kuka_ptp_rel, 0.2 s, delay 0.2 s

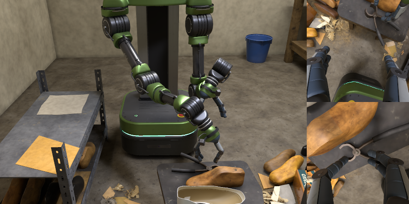R joints -34 47 51 22 -59 141, 664 214 336, 10 3 -99, -39 -92 -6, 46, tips 0 -32 145, 12 31 147, -12 31 146. L joints 16 1 139 47 -109 114, 461 244 429, 34 3 -94, 31 -95 8, 126, tips 0 75 146, 12 -74 147, -12 -74 147. Torso joints 31. Camera 1694 23 1129, -89 -3 -45, -2 100 -2

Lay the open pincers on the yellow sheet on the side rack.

R: PTP_REL {A1 0.08, A2 0.32, A3 -3.01, A4 0.75, A5 2.45, A6 -1.33}
R: GRIP(46.3)
